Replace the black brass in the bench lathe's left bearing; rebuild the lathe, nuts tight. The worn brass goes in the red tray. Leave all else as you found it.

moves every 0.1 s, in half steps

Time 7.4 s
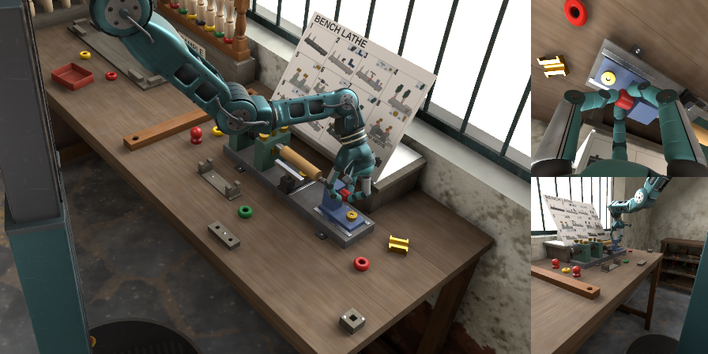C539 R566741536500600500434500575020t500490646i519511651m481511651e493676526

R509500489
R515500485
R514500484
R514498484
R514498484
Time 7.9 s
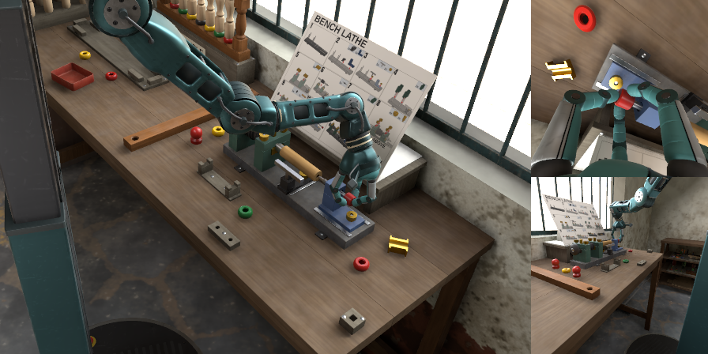C539 R569741533500600500434500575020t500490646i519511651m481511651e496674525

R511498488
R505500495
Ri480489489m520489489
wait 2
Ri490494495m510494495
R500498500t500499500i499500500m501500500
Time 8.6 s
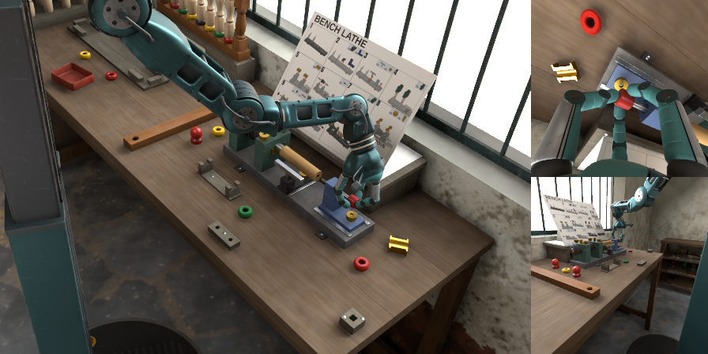C539 R570741531500600500434500575020t500490646i519511652m481511651e497673524

R500496500i501500500m499500500
R500494500t500498500i501501500m499501500
R498482501t500497500i501501499m499501499
R497466503t500497500i502501499m498501499
R485458513500496500500t500490503i504502500m496502500
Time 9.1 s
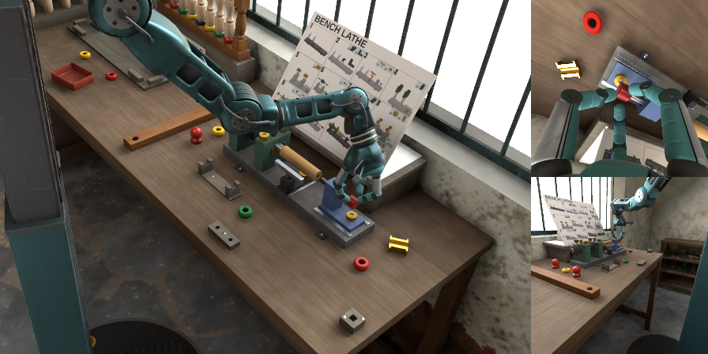C539 R570736532500600500433500575026t500486646i522513651m478513651e496674524

R466458528500490500500t500488505
R445470549501486502500t500488505
R429482564501482502500t500492503i501501501m499501501
R422486570500480500500
R422486570500480500500t500497501
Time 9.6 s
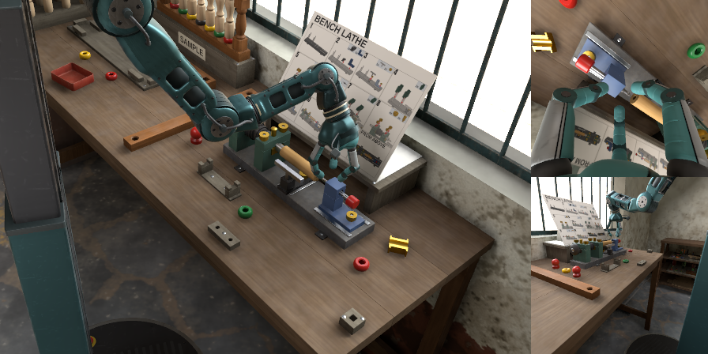C539 R553729547501600500423500563041t500472652i525515652m475514652e484682527

R422484570501480502500
R423482567501480502500
R423480567501480502500
R424482569501478502500
R422486570500478500500
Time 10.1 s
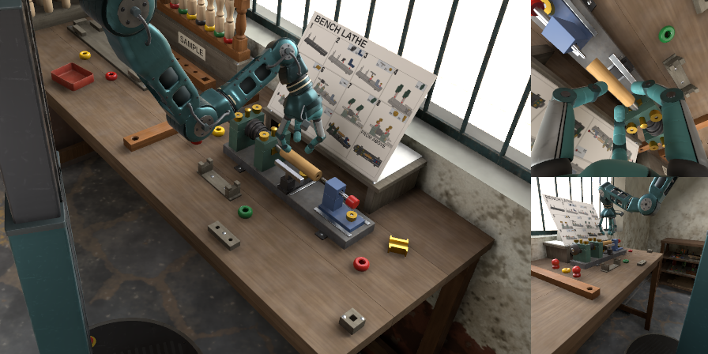C539 R534724564500600500413500549042t500471653i525515653m475514652e471686531

R422492570500480500500
R425500567501482502500
R432506561501482502500
R450508543501486502500
R468504528501492502500
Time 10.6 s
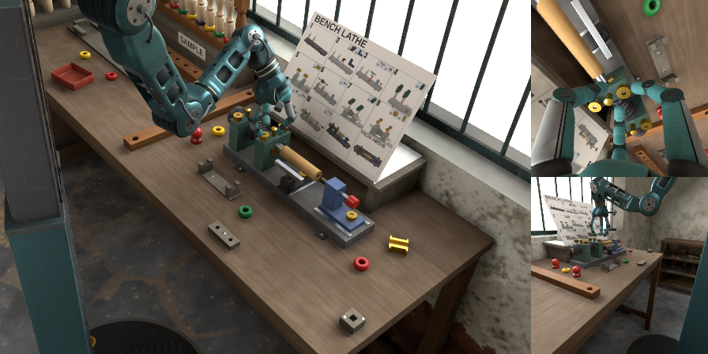C539 R515724581500600499406500533042t500471653i525515653m475514652e463688536

R483502515501496502500
R492502508
hold
hold
hold
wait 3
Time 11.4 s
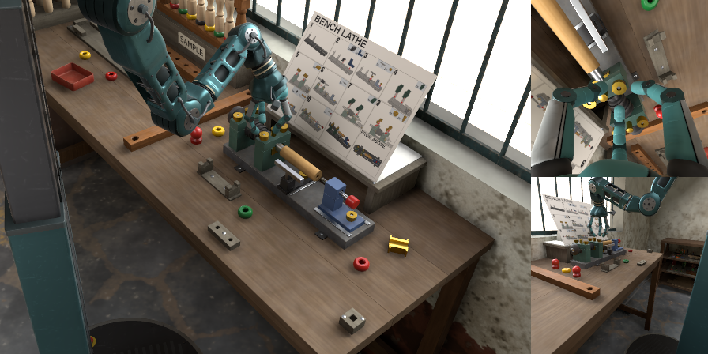C539 R513725583499600500405499532042t500471653i525515653m475514652e462688536

R500514500499498498500t500502499i498499499m502499499
R500528500t500508498i491495497m509495497
R500532500t500502499i498499499m502499499
R503528497502500499500t500507498i491495497m509495497
R510516476t500498501i503502502m497502502
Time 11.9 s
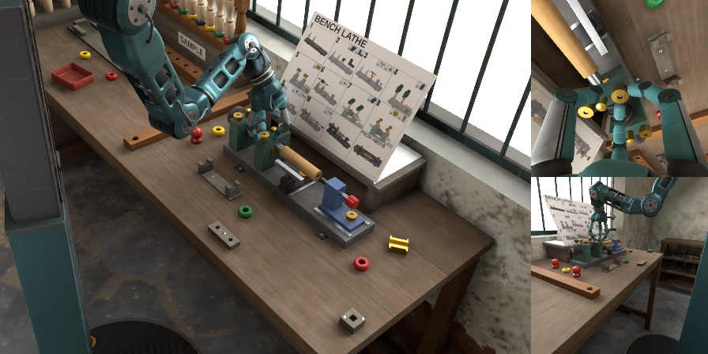C539 R514731582500600500405500531028t500477651i519511650m481511650e461689535

R513506459
R487502456
R459502464
R446504492m512493497
R456500527m512493497
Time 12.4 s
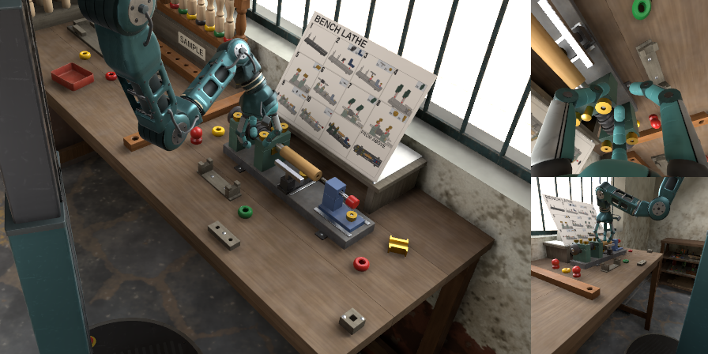C539 R507731577501600500405500531037t500474652i523513653m476514653e456692528

R486498552m504498499
R518500555m500500501
R548500536m498501501
R567498525t500498501m499501500
R551502496
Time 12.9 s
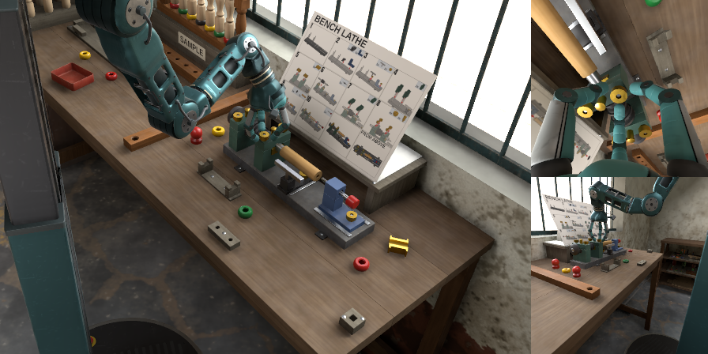C539 R515731583500600500405500532037t500473653i523513653m478513653e461688536

R517504458t500501500
R479498448
R450494456
R440500488m509495498
R454500528m512493497
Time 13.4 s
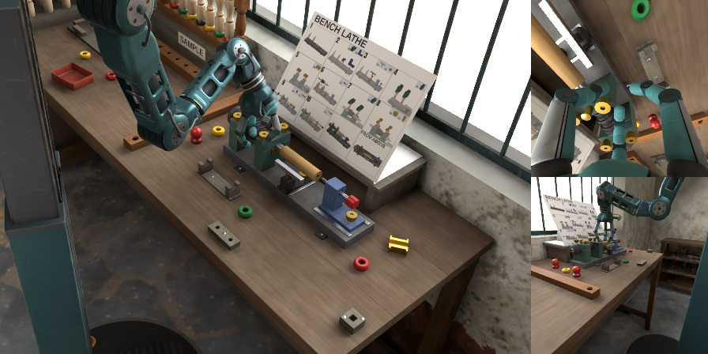C539 R506731577501600501405501531038t500473653i523513653m476514653e456692528

R489502555m504498499
R523502558m501500500
R548500536
R565498525
R548504493
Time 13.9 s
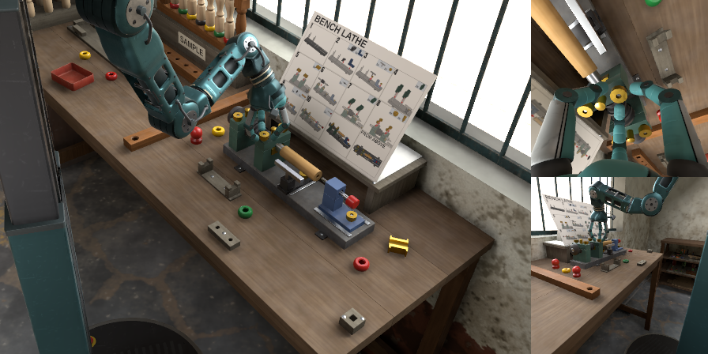C539 R515731583500600500405500532036t500473653i523513653m478513652e461688536

R517504458
R479498448
R450496456m502499499
R440500488m509495497
R456500527m512493497
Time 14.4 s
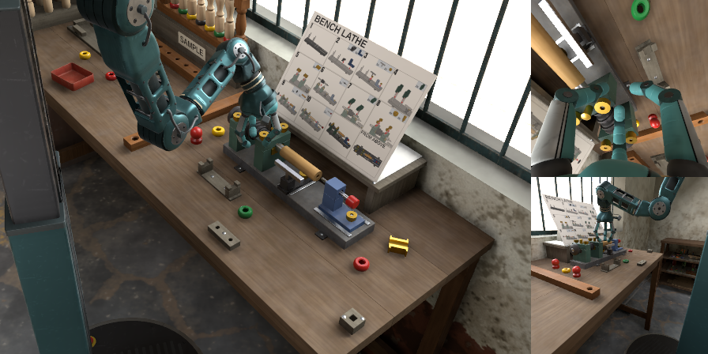C539 R506731577501600501405501531038t500473653i523513653m476514653e456692528

R489502555m503498499
R521502559
R548500536
R565498525
R547504489t500505499
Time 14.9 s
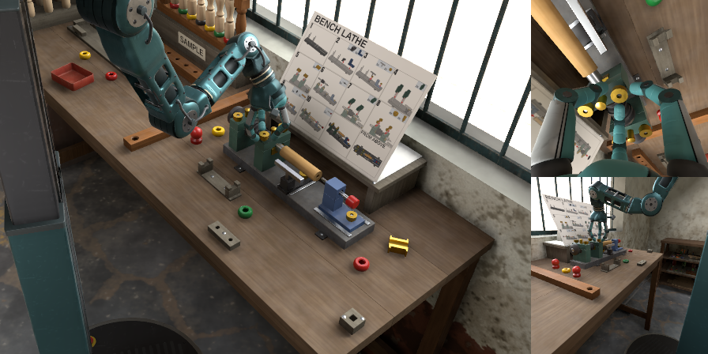C539 R515731583500600500405500532036t500473653i523513653m478513652e461688536

R517502456
R479498448
R450496456m502499500
R440500488m509495498
R454500528m512493497
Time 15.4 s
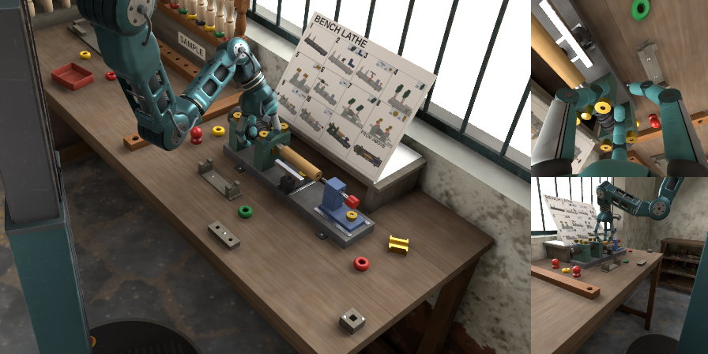C539 R508731576501600501405500531038t500474653i523513653m474515653e456692528

R488502553m504498499
R520504557m501500500
R548500536
R565498525t500497501
R551502498
